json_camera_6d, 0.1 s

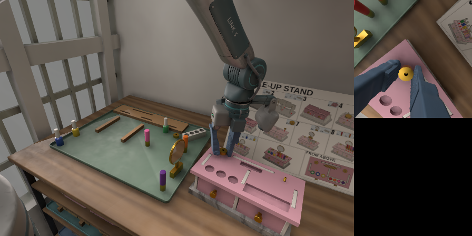R 153 100 598, -4 86 51, 100 1 6, 24. Base. Camera 483, 4 -87 -49
{"arm": {"position": [0.153, 0.100, 0.598], "rotation": [-0.049, -0.511, 0.858, 0.998, 0.006, 0.061], "gripper": 0.024}, "base": [0.000, 0.000, 0.000]}

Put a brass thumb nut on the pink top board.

{"arm": {"position": [0.151, 0.104, 0.592], "rotation": [0.464, -0.438, 0.770, 0.885, 0.255, -0.389], "gripper": 0.000}, "base": [0.000, 0.000, 0.000]}
